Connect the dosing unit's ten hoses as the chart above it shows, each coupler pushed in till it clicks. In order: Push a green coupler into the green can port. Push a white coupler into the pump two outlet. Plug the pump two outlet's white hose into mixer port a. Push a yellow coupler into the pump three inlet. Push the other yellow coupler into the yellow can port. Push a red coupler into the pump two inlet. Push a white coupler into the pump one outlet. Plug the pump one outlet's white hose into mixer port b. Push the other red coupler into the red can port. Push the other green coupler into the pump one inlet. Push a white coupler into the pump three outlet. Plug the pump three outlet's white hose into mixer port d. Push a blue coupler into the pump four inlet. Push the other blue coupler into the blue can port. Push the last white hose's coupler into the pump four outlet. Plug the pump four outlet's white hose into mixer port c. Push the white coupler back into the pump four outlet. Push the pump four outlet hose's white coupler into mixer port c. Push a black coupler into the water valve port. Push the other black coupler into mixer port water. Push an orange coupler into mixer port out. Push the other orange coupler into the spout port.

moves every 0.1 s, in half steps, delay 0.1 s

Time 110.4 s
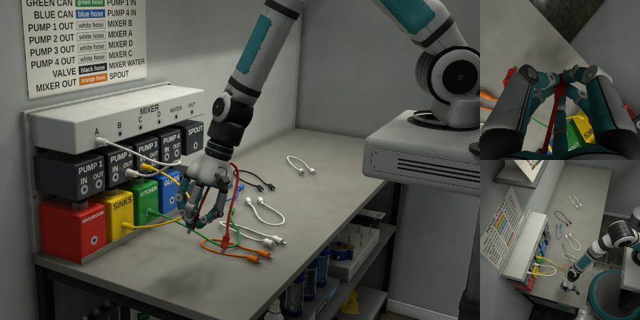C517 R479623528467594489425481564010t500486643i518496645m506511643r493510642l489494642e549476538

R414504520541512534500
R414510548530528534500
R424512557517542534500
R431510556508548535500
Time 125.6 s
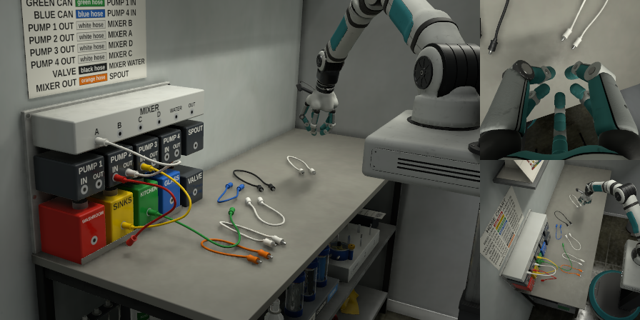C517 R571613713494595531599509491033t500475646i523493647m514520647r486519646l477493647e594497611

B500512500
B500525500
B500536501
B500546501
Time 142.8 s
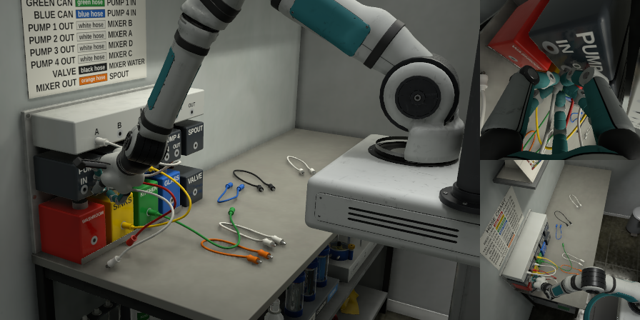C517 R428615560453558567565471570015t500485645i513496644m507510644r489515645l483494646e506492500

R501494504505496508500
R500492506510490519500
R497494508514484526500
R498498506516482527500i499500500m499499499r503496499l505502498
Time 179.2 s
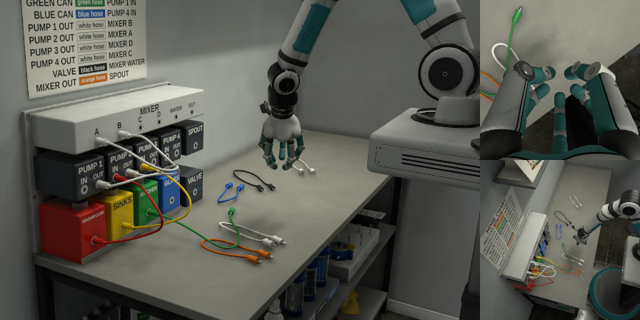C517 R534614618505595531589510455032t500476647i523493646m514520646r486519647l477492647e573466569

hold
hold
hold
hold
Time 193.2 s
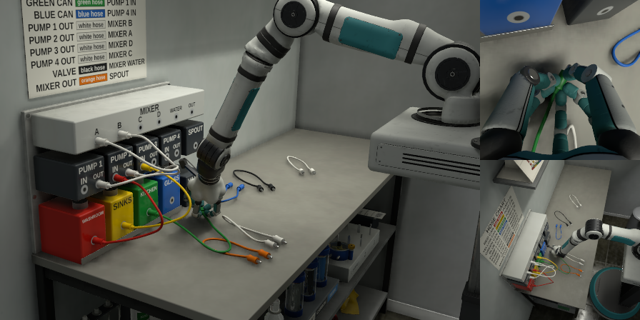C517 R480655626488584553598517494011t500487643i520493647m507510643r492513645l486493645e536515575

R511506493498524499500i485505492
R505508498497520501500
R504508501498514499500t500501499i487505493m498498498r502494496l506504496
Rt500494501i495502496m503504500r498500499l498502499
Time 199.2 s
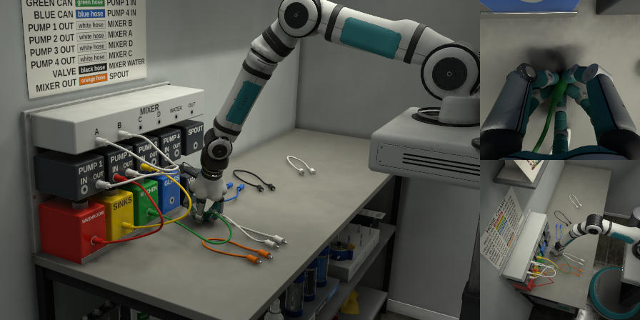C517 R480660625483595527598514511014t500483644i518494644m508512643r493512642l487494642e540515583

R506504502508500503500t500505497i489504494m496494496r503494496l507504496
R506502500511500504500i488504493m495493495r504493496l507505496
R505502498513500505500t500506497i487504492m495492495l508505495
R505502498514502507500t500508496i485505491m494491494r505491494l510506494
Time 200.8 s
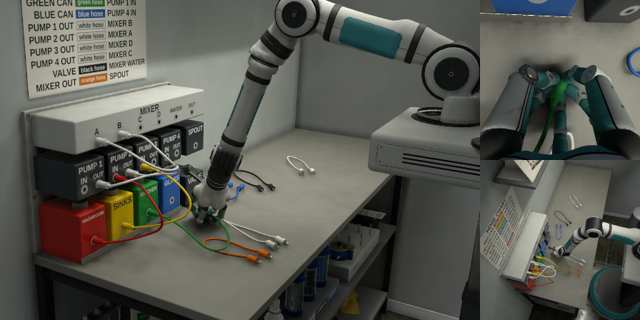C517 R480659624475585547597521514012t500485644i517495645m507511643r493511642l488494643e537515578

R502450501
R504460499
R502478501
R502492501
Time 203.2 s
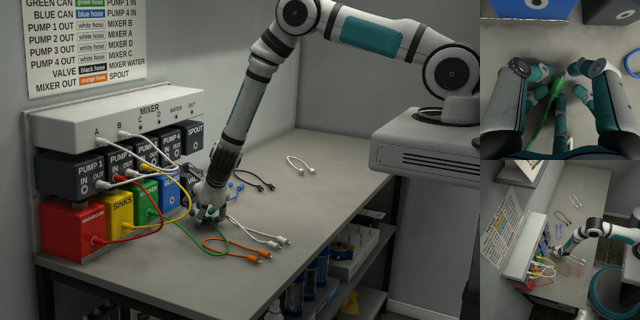C517 R480658625474585547597521514039t500471646i529491647m517523646r487520643l475491644e538514578

Rr486514506
Rr486514506l485498505
Rr485515507l485498505
Rl484498505
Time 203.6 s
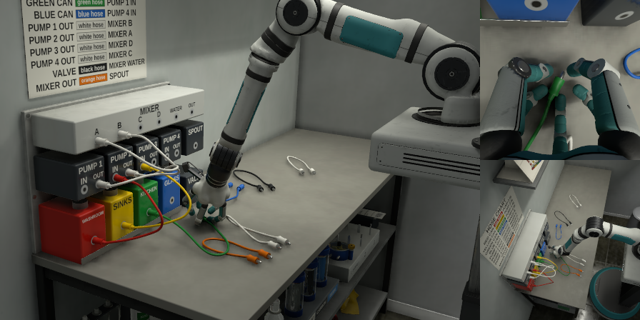C517 R480658625474585547597521514040t500471647i528491647m517523646r485521644l474491645e538514578

R508510496r485515507
R508498496r484516506l485498505
R508484496t500502500i498501500m500499500r491508504l492499503
R505470498t500505500i495502500m498496500r501498501l504501500
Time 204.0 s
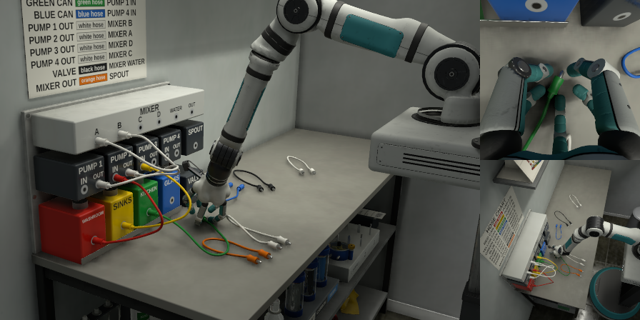C517 R480656624475585547597521514044t500471647i528491647m517523646r481526648l467490648e538513578

R504462499t500504500r505494499l510502498
R502470501i497501500r507492498l510502498
Rt500502499i497501499m498498499r504495497l505501498
Rt500506498i492502497m495494497r506493496l508502497
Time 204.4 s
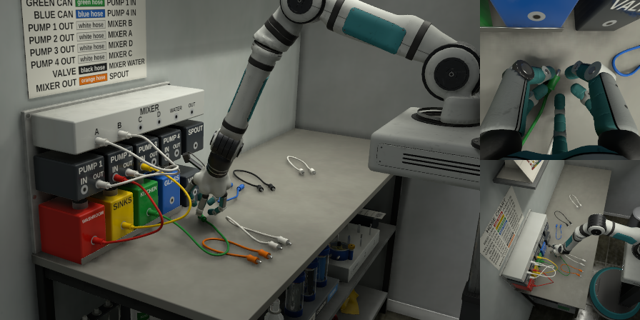C517 R480651624475585547597521514035t500475646i523493647m515520646r484522647l474492647e540507577

Rt500500501i500499500m500500501r501499500l502500500
Rt500498501i502499501m501502501
hold
hold
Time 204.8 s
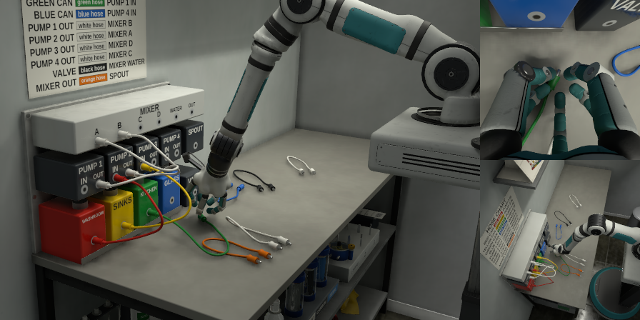C517 R480651624475585547597521514032t500476647i522492646m514519646r486519646l477492646e540507577

hold
hold
hold
R507482492499500497500
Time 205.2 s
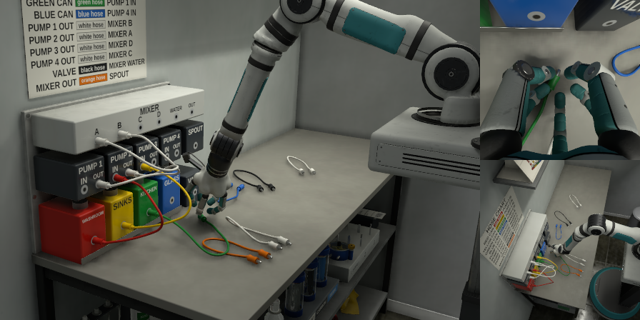C517 R480651624475585547597521514033t500475647i523492647m514520646r486520647l477492646e540507577

R512464483498498493500
R518446473497496490500
R525440467495494490500
R540448466490494486500
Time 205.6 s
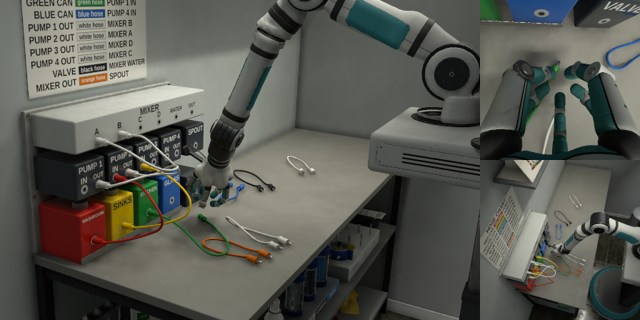C517 R483642619478587545597516516033t500475647i523492647m514520646r486520647l477492646e542500574

R550470474487498483500
R527504497486500486500
R494534521486502491500
R470546536487502495500
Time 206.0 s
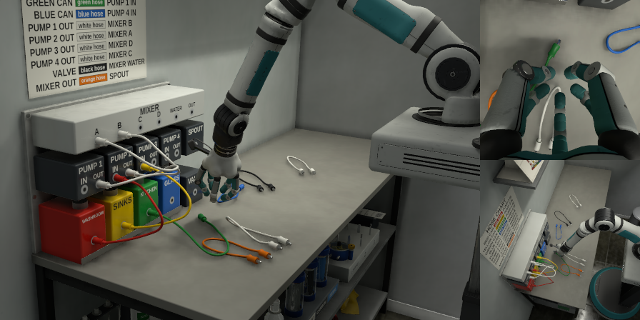C517 R489639616486592536598508517033t500475647i523492647m514520646r486520647l477492646e546492573

R459542536489500500500
R466530528492500504500
R478518520494500504500
R490508511
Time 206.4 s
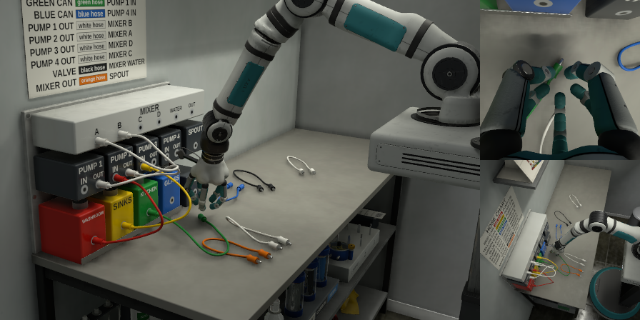C517 R481648623487595529598509515033t500475647i523492647m514520646r486520647l477492646e542504579

hold
hold
hold
hold
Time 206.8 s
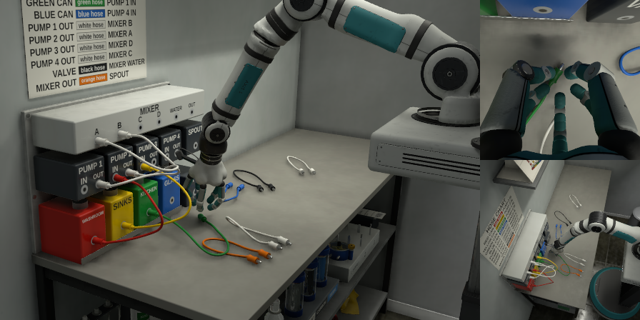C517 R480649623486595529598510515033t500475647i523492647m514520646r486520647l477492646e542506580

R503514499501498503500
R503528499503498503500
R504538499504498501500
R504538499504498501500
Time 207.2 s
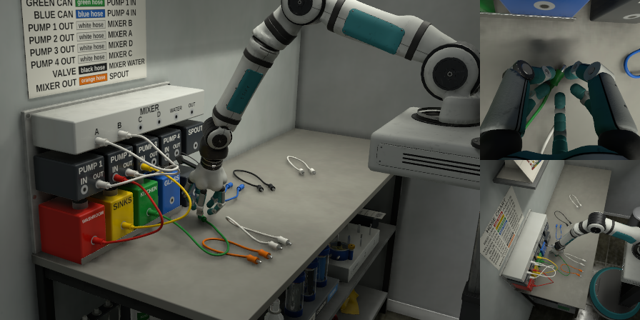C517 R480653623485594530598511517033t500475647i523492647m514520646r486520647l477492646e541508580

R503536499
R502530501
R504518501
Rt500504500m498497500r499499502l500501502
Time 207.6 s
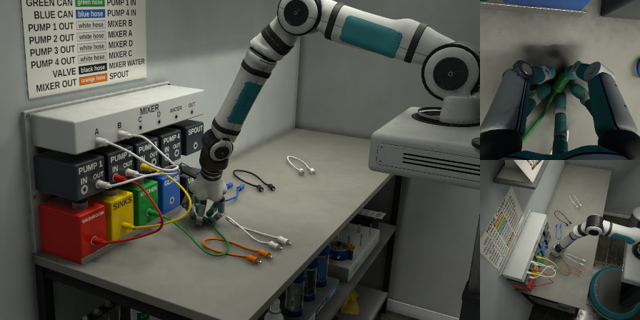C517 R480659623484594531598511517031t500475647i523492647m514520646r489518645l480492645e539514581

Rt500505500m497496500r499499502l500502502
Rr499499502l500502502
Rt500502498i494502498m498497498r499499500l499501500
Rt500507496i486505494m494491494r503493496l506504496
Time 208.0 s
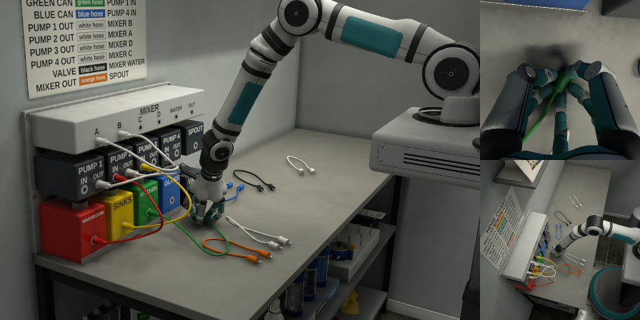C517 R480659623484594531598511517023t500480647i525492647m512517646r491516645l483493645e539514581

Rt500511493i478507488m490486489r507487491l514506491
Rt500514491i473509483m488483486r511482487l520508487
Rt500512492i471510481m489484487r513481485l521509485
R506508500502500501500m489485488r512481487
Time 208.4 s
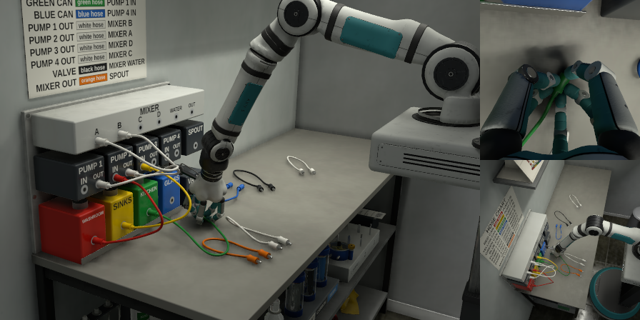C517 R480660623484594532598511517014t500487642i523492646m508511642r491515643l484493643e539515581

R506508500506500502500t500510494i472510483l521509486
R506508500507500505500
R506506500507500505500r512481486
R507506498509500503500
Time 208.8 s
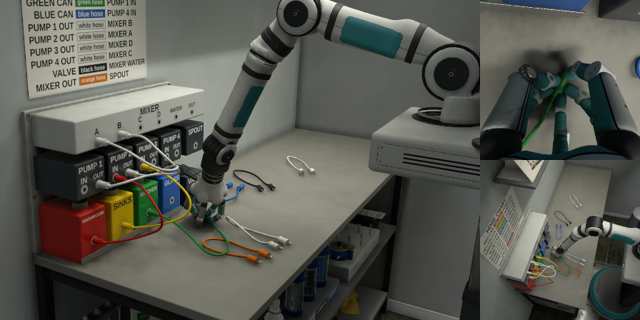C517 R480660623481591536598513518013t500487642i522492645m508511642r491514643l484493643e538514580

R507504498511500504500l520510486
R508506496512500507500i477508486m490486489r511483488l519508488
R508502496512500507500i476508485m490486488r511482487l520509487
R505502498511500506500t500511493i475509484m489485487
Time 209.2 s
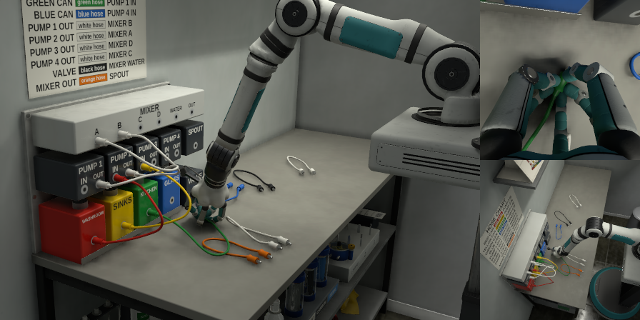C517 R480660623478587544597515519012t500487642i520493645m508510642r492514643l485493643e538514578

Rl519509487
R504490499i475509483
R504468499
R502452501
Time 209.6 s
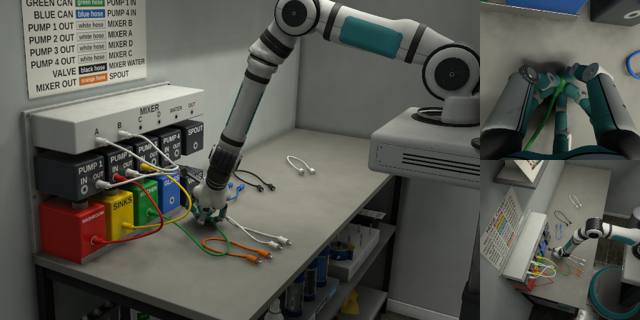C517 R481658622476585547597516520012t500487642i519493645m508510642r492514643l485493643e537514576

R504452501
R504466501
hold
Rr510482487
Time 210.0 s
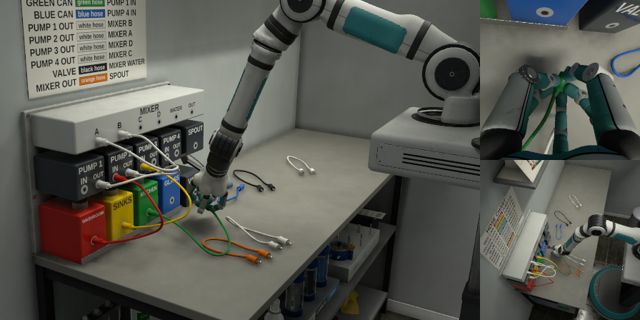C517 R481650622476585547597516520012t500487642i519493645m508510642r492514643l485493643e540506575

Ri475510482
hold
R509488493501498498500
R520474482504494495500t500510494m489486488
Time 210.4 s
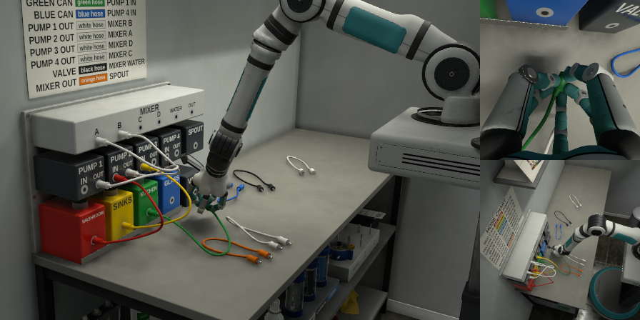C517 R481650622476585547597516520012t500487642i519493645m508510642r492514643l485493643e540506575

R533454467509490488500
R545438453512486483500i474510482
R550428438516480480500
R550422427518476479500
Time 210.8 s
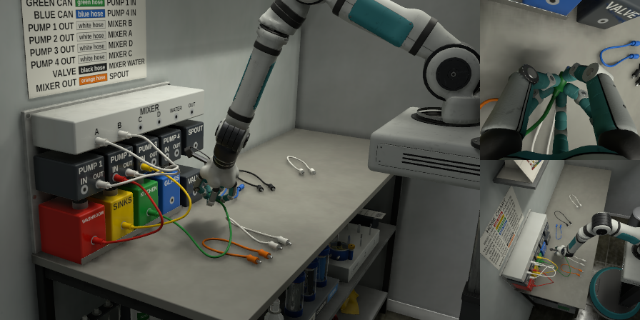C517 R488639614479583551595505530012t500487642i519493645m508510642r492514643l485493643e542497569

R541424417518472479500r509482488
R529428408518470479500
R519432402520468480500i474510481
R512436398520466482500r510482487
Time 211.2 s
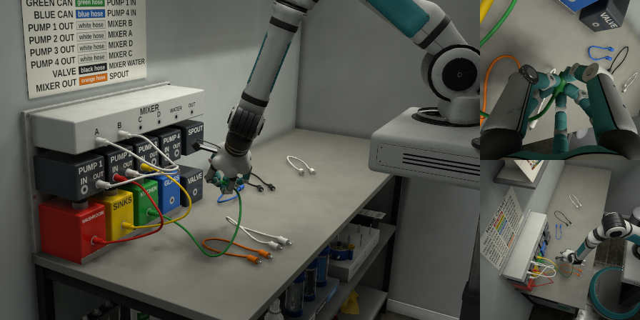C517 R495622595480578559586485549012t500487642i519493645m507510642r492514643l485493643e549482555

R502444394519466483500
R490452392521466484500
R473464392522466487500t500512493i474509483m489485487r512481486l521509486
R456478394521470489500
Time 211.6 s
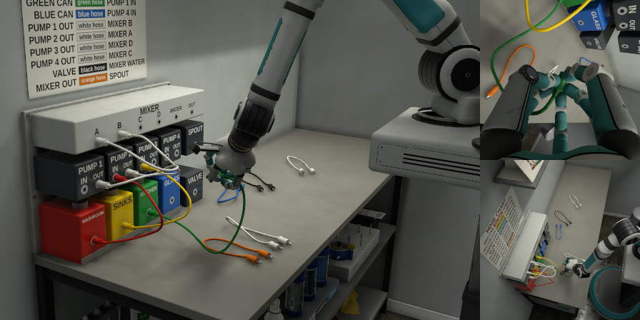C517 R493611571472571564567466566012t500487642i519493645m507510642r492514643l485493643e556475539

R447490395519474490500
R442494396516476491500m489484487
R436494402517480494500r512480486
R429496408517484495500
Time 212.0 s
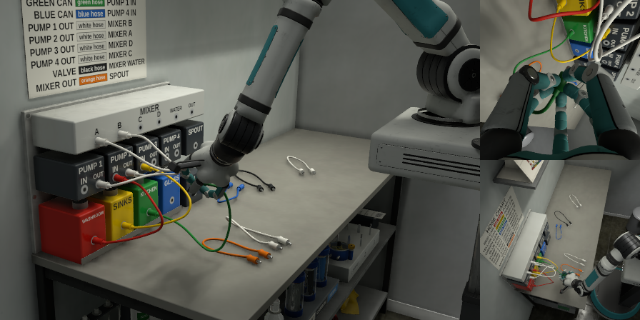C517 R480608548465564568550452572012t500487643i519493645m507510642r492514643l485493643e554480524

R417500425514492497500
R398506452511500498500
R391514479508506501500
R393516497506510502500
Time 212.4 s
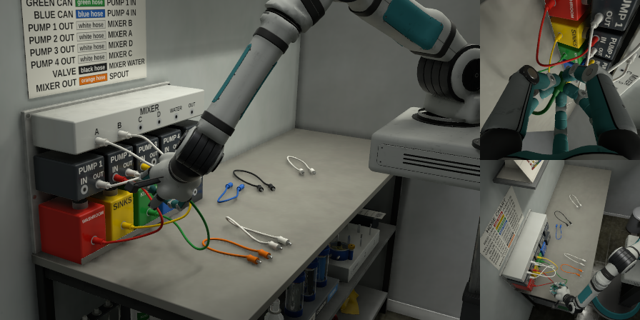C517 R459609534464558573546443568012t500487643i519493646m507510642r492514643l485493643e546494515

R398514510503510503500
R409512527502512505500
R421512541500514506500
R430510551500514506500
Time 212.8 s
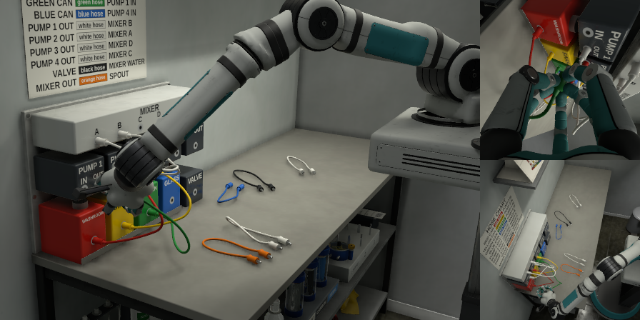C517 R438613537471555578554442561012t500487643i519493646m508510642r492514643l485493643e535516515

R443508552500514506500
R460506541497510508500
R477502528498506506500
hold
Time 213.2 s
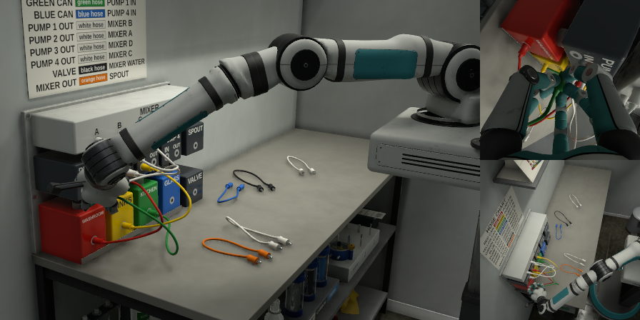C517 R426616547476555580561445556012t500487643i519493646m508510642r492514643l485493643e530535521

R501496503
hold
hold
R503498503499500502500t500509495i478508486m491488491r509484489l517508489
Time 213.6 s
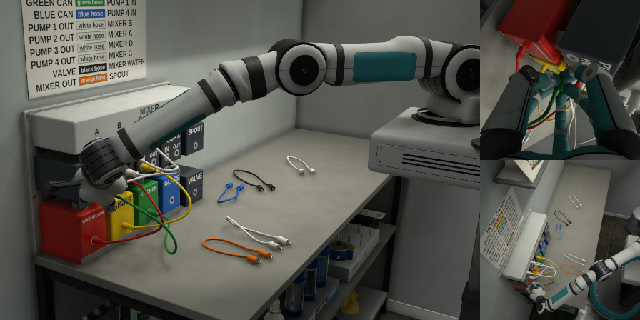C517 R425615548476555580562445556012t500487643i519493646m508510642r492514643l485493643e530537521

R501498504t500506497i483507490m494492494r506488493l512506493
R499498504t500503499i487505493m496495497r504491496l509505496
R499498504t500502499i489504494m497497498r503493496l507504496
R499498504t500501499i491504496m499499499r502494497l506504497
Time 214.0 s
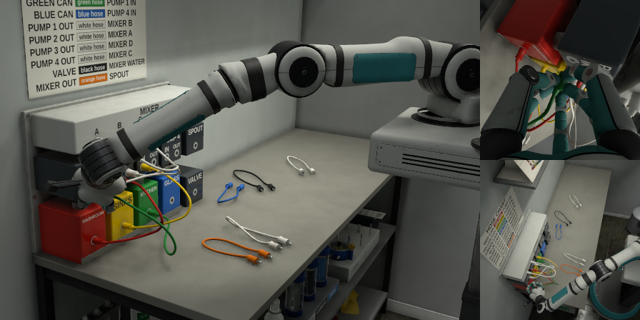C517 R425616548476555580562445556013t500486644i519493646m507510643r491514644l484493644e530538522

R499496504t500501499i492503496m500499499r502495497l505503497
R501498504t500501500i493503497m500499500r502496498l505503498
R500498506t500499500i494503497m500500501r501496498l504501498
R500498506t500499501i495503498
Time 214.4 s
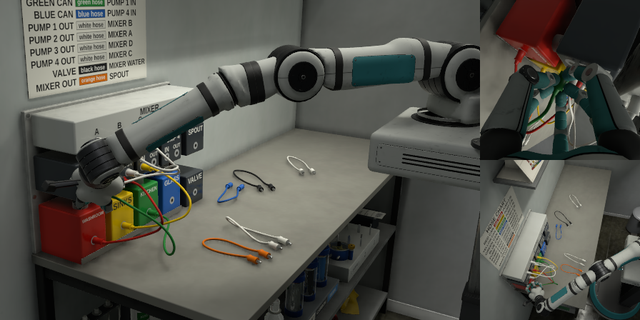C517 R423616549476555580562445556014t500486644i519492646m508511643r491515645l484494645e530540522

R498496506i495503497m500501500r501497499l503502498
R495496507i494503498m500500499r501496499
R495496507i494503497m499500500l503502499
Rm500500501
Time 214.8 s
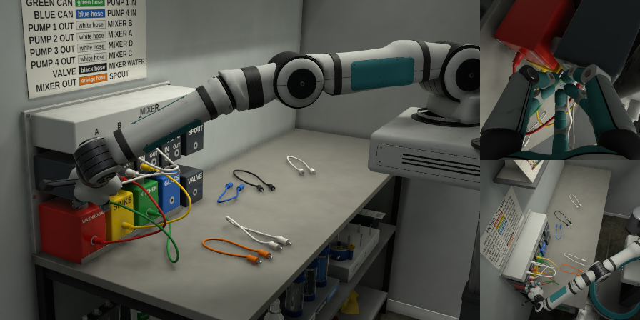C517 R422616550476555580562445556013t500485644i515495644m508511643r491512644l486495643e530544523

hold
Rt500499502i503500503m502503503r498502503l497499503
Rt500501502i501500503m500500503r500501503l499500503
R504496501501496503500r500500502l501500502
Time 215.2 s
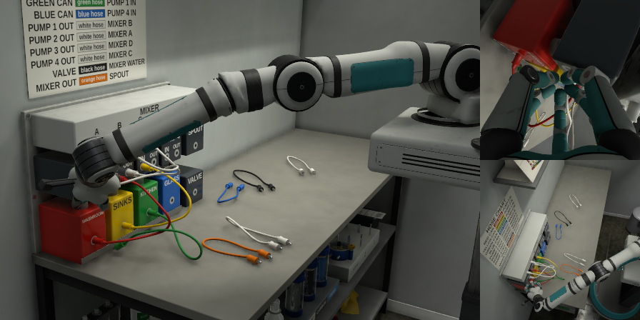C517 R421616550476555580562446556015t500484646i515495645m509513645r491512645l485495645e530545523

R504496501504492508500t500504501i497501501m498497501r502497501l504501501
R506494500505488510500t500505500i496501500m497495500r503496500l505502500
R506494500507486511500t500505500i495501500m497495500r503496500l505502500
R504494499509480516500t500506500i495502500m496495500r504495500l506502500
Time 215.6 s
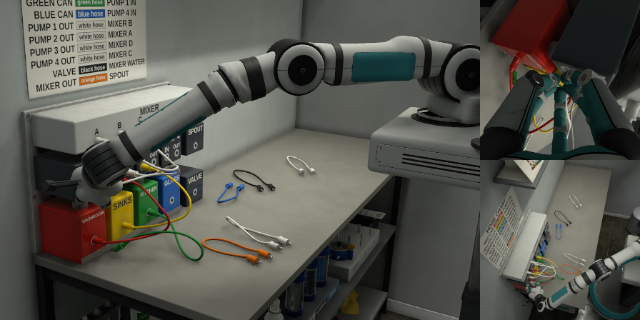C517 R421615550467551580561447559008t500489647i513496647m507510648r492510647l488496647e530537523

R504496499511476521500t500506499i495502499m495493501r504495499l507502500
R504496501511474523500t500506499i493502500r505493501l509502501
R503498503511474523500i491502501r505493500l508502500
R505500504513474524500t500505498i491503500m495493497r506492498l509502497
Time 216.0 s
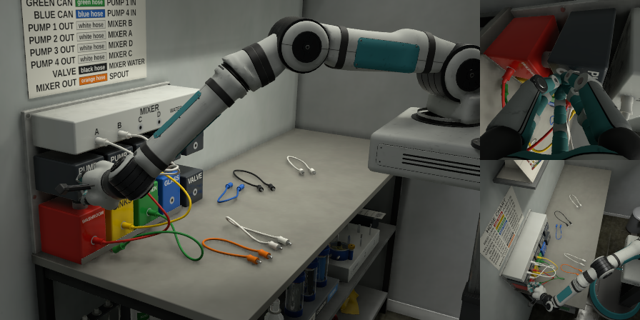C517 R421615550446537576558451565005t500491649i511497649m506508652r493509651l489497652e531527522

R507502505513476522500t500508496i491503494m493490495r507490495l512504495
R504500501508484514500i492503492m493491495
R502498501502492505500
R502498501501498503500
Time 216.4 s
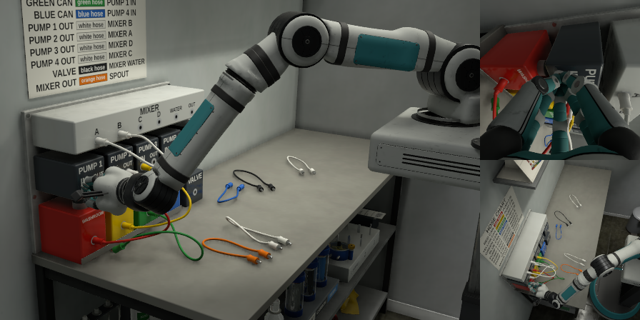C517 R420615550432525569554453570002t500491649i511496650m506507651r494508652l490497652e531524524

Ri492503495
Rm494491495r507490495
hold
R504496501t500506496i492503495r508490495l510504495
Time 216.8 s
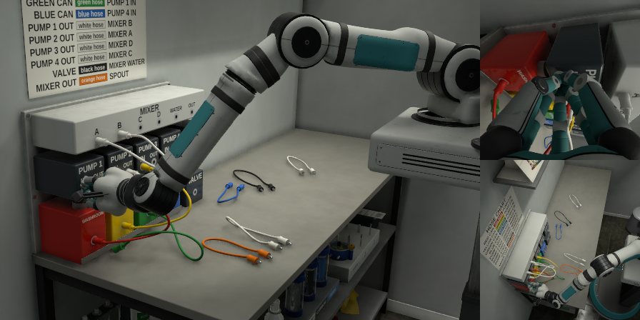C517 R420615550431524569554453570002t500492649i511496649m506507651r494508652l490497652e531525524

hold
R503496503r508490494
R503494503
Ri492504495m494492495
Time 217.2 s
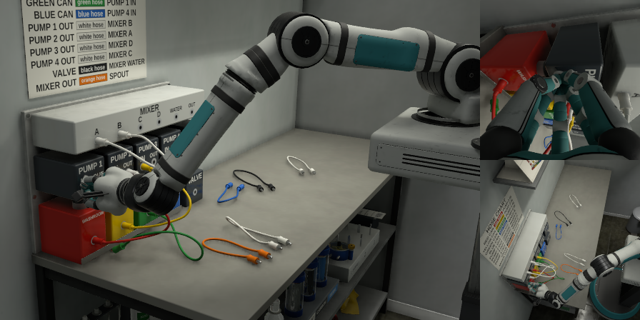C517 R420615551431524569554453570001t500491648i512496649m507506651r496507651l490497652e531525524

Ri492504495m494492495
Rt500506496i493504495r506492496l509505495
Rr505492496l509505494
Rt500504496i494504495m495494495r504493496l507504495
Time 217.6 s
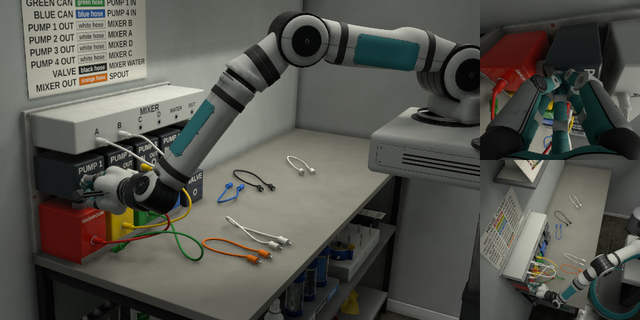C517 R420615551431524569554453570001t500491648i513495649m508505651r496506651l490497652e531524524

Rt500495499i503501498m502502499r498501499l497501499
Rt500482499i515497498m511514498r489513498l483496498
Rt500479500i520496499m515520499r486516496l476494498
Rt500482500i516496500m512517497r486517497l481495496
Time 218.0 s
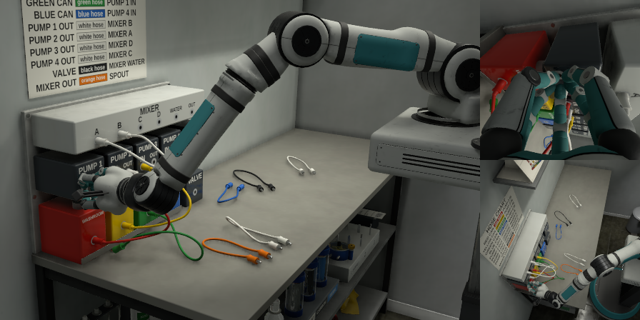C517 R420615551431524569554453570017t500480646i520494646m512511649r492510649l482495650e531524524

Rt500491500m506510498
Rt500497500i502499500m501504498r496506500l497498498
Rl500499500
Rt500501500m499501500
